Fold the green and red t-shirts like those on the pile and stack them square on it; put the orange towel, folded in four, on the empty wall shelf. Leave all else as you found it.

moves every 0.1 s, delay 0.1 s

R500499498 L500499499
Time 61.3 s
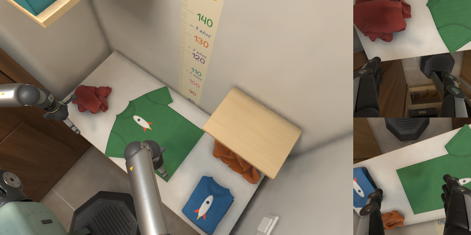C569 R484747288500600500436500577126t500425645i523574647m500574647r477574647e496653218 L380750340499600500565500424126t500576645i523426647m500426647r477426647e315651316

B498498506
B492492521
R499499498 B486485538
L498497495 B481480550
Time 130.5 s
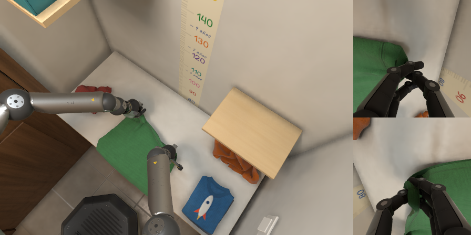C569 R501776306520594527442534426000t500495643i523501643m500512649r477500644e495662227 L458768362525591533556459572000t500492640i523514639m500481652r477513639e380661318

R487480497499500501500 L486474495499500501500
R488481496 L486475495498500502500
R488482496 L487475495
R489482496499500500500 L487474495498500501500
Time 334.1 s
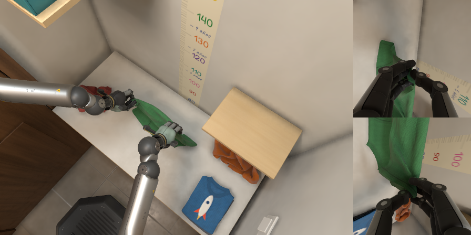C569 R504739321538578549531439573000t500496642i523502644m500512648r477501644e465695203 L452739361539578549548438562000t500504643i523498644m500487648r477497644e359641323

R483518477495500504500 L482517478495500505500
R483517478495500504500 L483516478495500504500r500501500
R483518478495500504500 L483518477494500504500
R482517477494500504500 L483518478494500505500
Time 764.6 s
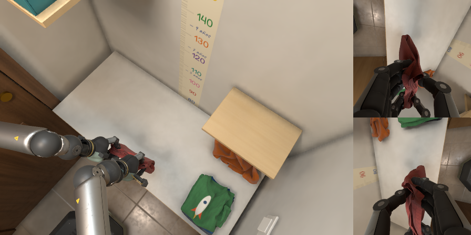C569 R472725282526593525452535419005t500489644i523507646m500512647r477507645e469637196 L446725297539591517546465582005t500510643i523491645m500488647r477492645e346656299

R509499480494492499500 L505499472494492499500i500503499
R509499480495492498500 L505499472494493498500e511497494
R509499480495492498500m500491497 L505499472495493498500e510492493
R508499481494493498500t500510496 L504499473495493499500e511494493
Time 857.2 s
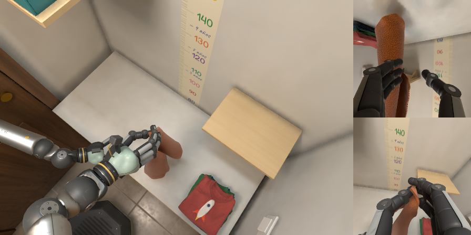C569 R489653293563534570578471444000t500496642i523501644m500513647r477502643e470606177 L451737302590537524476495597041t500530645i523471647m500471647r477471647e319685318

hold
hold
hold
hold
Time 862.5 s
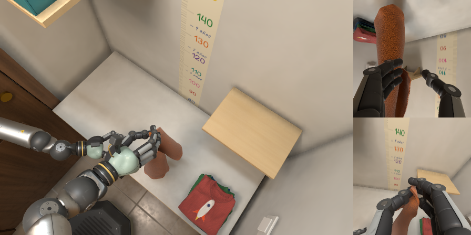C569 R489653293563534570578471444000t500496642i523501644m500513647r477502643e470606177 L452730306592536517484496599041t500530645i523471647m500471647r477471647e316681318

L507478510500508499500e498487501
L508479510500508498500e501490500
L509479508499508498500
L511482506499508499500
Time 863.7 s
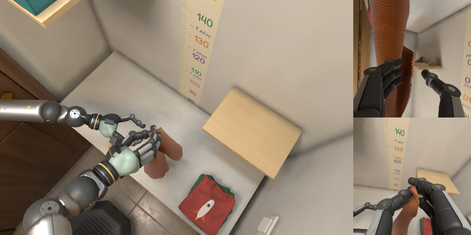C569 R490653293563534570578471444000t500496642i523501644m500513647r477502643e470606177 L471708312594531484517498598040t500530645i523472647m500472647r477472647e328671319

hold
hold
L500499499
hold
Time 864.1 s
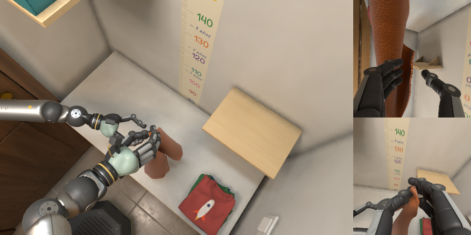C569 R489653292563534570578471444000t500496642i523501644m500513647r477502643e470606177 L471708312594531484518498598040t500530645i523472647m500472647r477472647e328671319

hold
hold
hold
hold
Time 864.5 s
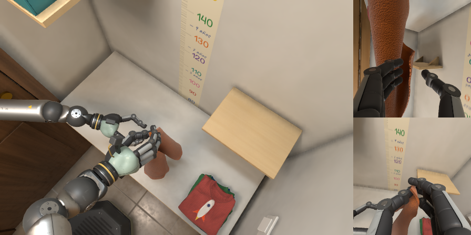C569 R489653293563534570578471444000t500496642i523501644m500513647r477502643e470606177 L472708312594531484518498598040t500530645i523472647m500472647r477472647e329671319

hold
hold
hold
hold
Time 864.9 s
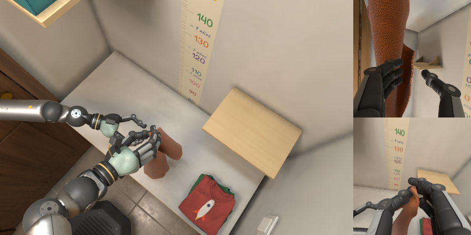C569 R489653293563534570578471444000t500496642i523501644m500513647r477502643e470606177 L472708312594531484518498598040t500530645i523472647m500472647r477472647e329671319

hold
hold
hold
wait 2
L502501498t500499500i500501500m500501500r500501500
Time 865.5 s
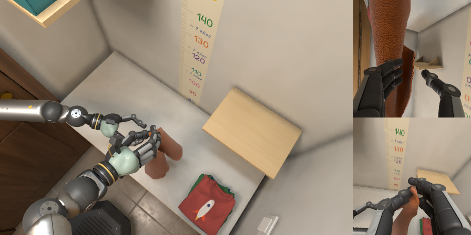C569 R489653293563534570578471444000t500496642i523501644m500513647r477502643e470606177 L472708312594531484518498598040t500530645i523472647m500472647r477472647e329671319

L506502497t500498500i500502500m500502500r500502500
L509504497t500497499
L512505496t500493498i500504499m500504499r500504499
L513506495t500497500i500503500m500503500r500503500
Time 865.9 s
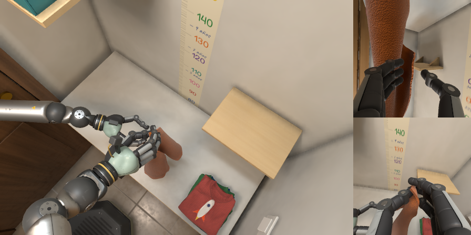C569 R489653293563534570578471444000t500496642i523501644m500513647r477502643e470606177 L475710311594531484518498598036t500528645i523474647m500474647r477474647e331671319

L513506496t500498500r500502500e518500498
L513505496t500494499i500504499m500504499r500504499e517500498
L513503497t500499501i500503500m500502500r500502500e516504498
L510503497t500499500i500501500r500501500
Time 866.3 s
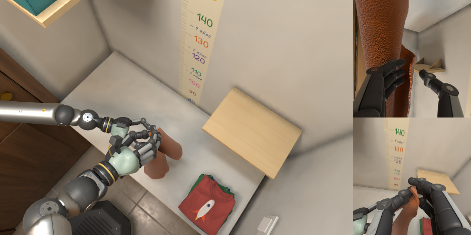C569 R490653293563534570578471444000t500496642i523501644m500513647r477502643e470607177 L481712310594531483518498598027t500523644i523478646m500478646r477477646e338672318

L507503498t500496499i500503500m500503500r500503500
Lt500501500i500499500m500499500r500499500
L500500499t500496499i500503499m500502499r500502499
Lt500501501i500499500m500500501r500500501
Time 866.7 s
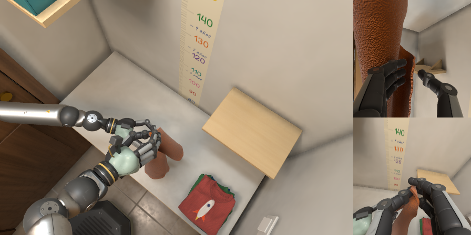C569 R490653293563534570578471444000t500496642i523501644m500513647r477502643e470606177 L484713309594531484518498598025t500522644i523479646m500479646r477479646e341673318

Lt500501501
Li500499501m500500501r500500501
Lt500499501i500501501m500502500r500502500
Lt500498500i500501500m500503499r500502499
Lt500499500m500502500r500501500
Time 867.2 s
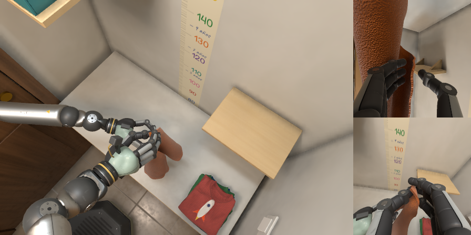C569 R489653292563534570578471444000t500496642i523501644m500513647r477502643e470606177 L484714309594531484518498598025t500522645i523479647m500479647r477479647e341673318

Lt500498499i500502499m500502499r500502499
Lt500494498i500504499m500503499r500503499
Lt500498500i500502500m500502500r500502500
Lt500501500i500499500m500499500r500499500
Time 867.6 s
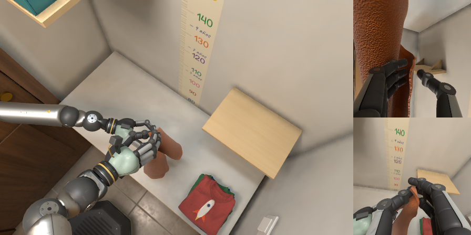C569 R489653292563534570578471444000t500496642i523501644m500513647r477502643e470606177 L484714309594531484518498598018t500518644i523482646m500483646r477482646e341673318

Lt500496499i500502500m500502500r500502500
Lt500500501i500501500m500501500r500501500
Lt500498500i500501500r500501500
Lt500502501i500499500m500499500r500499500
Lt500500501m500499500
Lt500496499i500502500m500502500r500502500
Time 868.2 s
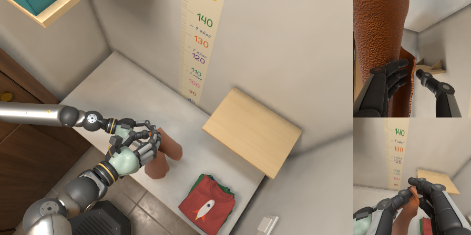C569 R489653292563534570578471444000t500496642i523501644m500513647r477502643e470606177 L484714309594531484518498598016t500517644i523483646m500484646r477483646e341673318

Lt500499500i500501500m500502500r500501500
Lt500498500i500504500m500503500r500504500
Lt500498500i500501500m500501500r500501500
Lt500501500i500499500m500499500r500499500
Lt500499500i500502500m500501500r500502500
Lt500496499i500502500r500502500
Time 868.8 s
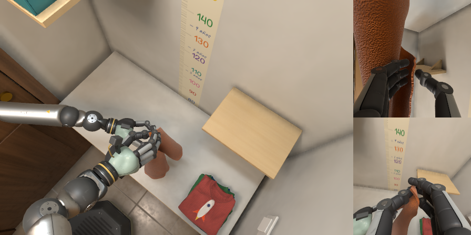C569 R489653292563534570578471444000t500496642i523501644m500513647r477502643e470606177 L484714309594531484518498598012t500515645i523484646m500485646r477485646e341673318

Lt500491497i500505499m500505499r500505499
Lt500500501i500500501m500501500r500500501
Lt500503501
Lt500502502i500500501m500501501r500500501
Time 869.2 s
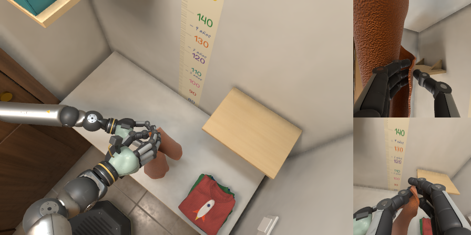C569 R489653292563534570578471444000t500496642i523501644m500513647r477502643e470606177 L484714309594531484518498598005t500511643i523487646m500488646r477487646e341673318

Lt500500501m500499500
Lt500493497i500504498m500503499r500504498
Lt500499500i500503500m500502500r500503500
Lt500498499i500502499m500501500r500502499
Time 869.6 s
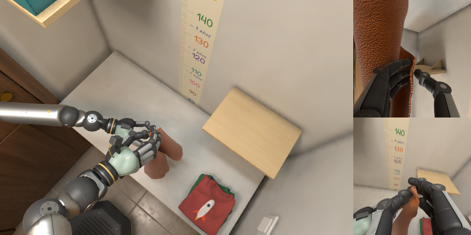C569 R489653292563534570578471444000t500496642i523501644m500513647r477502643e470606177 L484714309594531484518498598006t500512645i523487647m500488646r477487647e341673318

Lt500494498i500503499m500503499r500503499
Lt500488495i500506498m500506498r500506498
Lt500488495i500506498m500507498r500506498
hold
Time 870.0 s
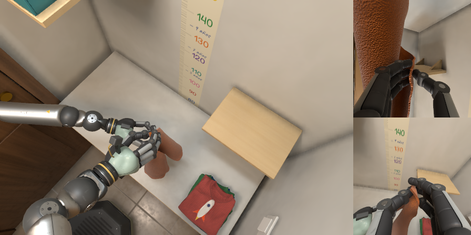C569 R489653292563534570578471444000t500496642i523501644m500513647r477502643e470606177 L484714309594531484518498598002t500508643i523493645m500489646r477493645e341673318

Lt500489495i500503499m500508497r500503499
Lm500509497r500503499
Li500502500
hold
Lt500490495m500510497
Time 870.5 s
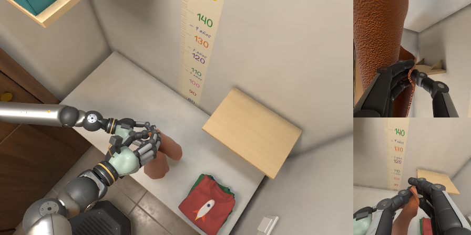C569 R489653292563534570578471444000t500496642i523501644m500513647r477502643e470606177 L484714309594531484518498598001t500506643i523496644m500488647r477496644e341673318

hold
Lt500489495
hold
Li500502499m500511496r500502500
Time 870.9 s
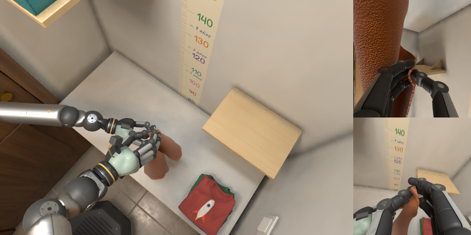C569 R489653292563534570578471444000t500496642i523501644m500513647r477502643e470606177 L484714309594531484518498598001t500506643i523496644m500487647r477496644e341673318

hold
hold
hold
Lr500502499
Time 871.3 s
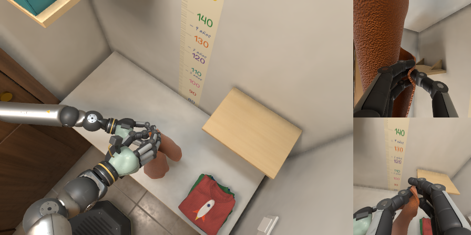C569 R489653292563534570578471444000t500496642i523501644m500513647r477502643e470606177 L484714309594531484518498598001t500506643i523497644m500487647r477496644e341673318

hold
hold
hold
hold
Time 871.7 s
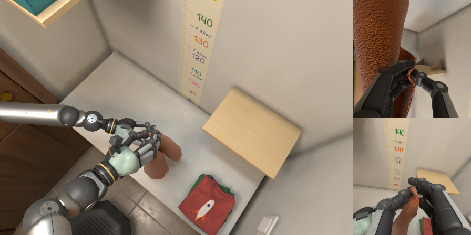C569 R489653292563534570578471444000t500496642i523501644m500513647r477502643e470606177 L484714309594531484518498598001t500506643i523497644m500487647r477497644e341673318

hold
hold
hold
R499499499 L499499500
R498499500500499500500 L498499501 B500500498
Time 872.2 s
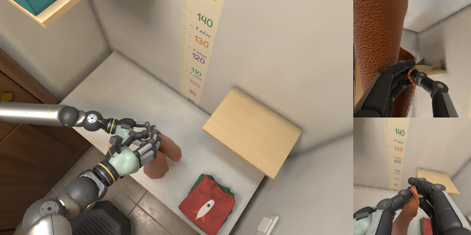C569 R489653292563534570578471444000t500496642i523501644m500513647r477502643e470606177 L484714309594531484518498598001t500506643i523497644m500487647r477497644e341673318

R497499502 L496499501500499500500 B500501497
R497499502 L496499502 B500501496
R495499503500499500500 L495499504500499500500 B500501494
R494498504500498500500 L494499505500499500500 B500501493
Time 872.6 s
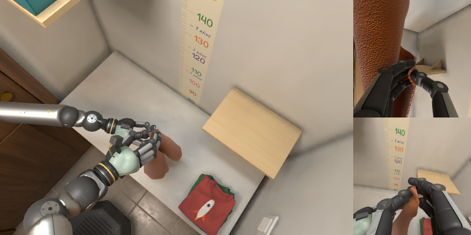C569 R490653293563534570578471444000t500496642i523501644m500513647r477502643e470606177 L484714309594531484518498598001t500506643i523497644m500487647r477497644e341673318

R494498505 L493499504500498500500 B500501492
R493499506500498500500 L492499505500498500500 B500501491
R492499507500498500500 L491499506500498500500 B500501490
R492499507500498500500 L491499507500498500500 B500501489
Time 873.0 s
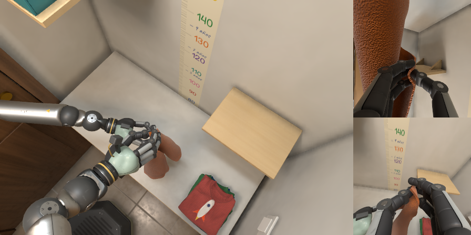C569 R489653293563535570578471444000t500496642i523501644m500513647r477502643e469607176 L484714309594531484518498598001t500506643i523497644m500487647r477497644e341673320

R491499508500497500500 L490499508500498500500 B500501488
R491499509500497500500 L489499509500497500500 B500502486
R490499510500497500500 L488499509500497500500 B500502485
R488499511500497500500 L488499510500497500500 B500502485
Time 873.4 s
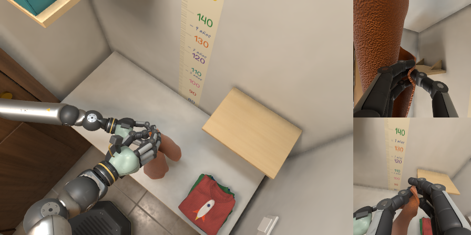C569 R490653293563535570578471444000t500496642i523501644m500513647r477502643e468607175 L484714309594531484518499598001t500506643i523497644m500487647r477497644e341674321

R488499511501497500500 L487499512500497500500 B500502484
R488499512501496500500 L486499512500497500500e489497501 B500502483
R488499513500496500500 L485499512500496500500 B500503482
R487499513500496500500 L485498512501496500500 B500503481
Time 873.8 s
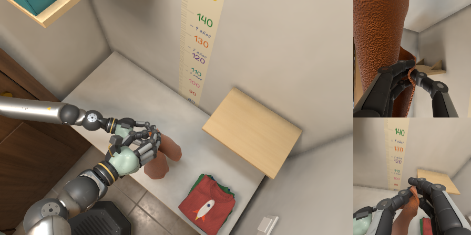C569 R490653293563534570578471444000t500496642i523501644m500513647r477502643e466607174 L484714310594531483518499598001t500506643i523497644m500487647r477497644e342673324

R486499513500496500500 L484499513501496500500 B499502480
R486499514500496500500 L484499514500496500500 B499502479
R486499514500496500500 L484499513500496500500 B500503479
R485499515500495500500 L483499515500496500500 B500503478
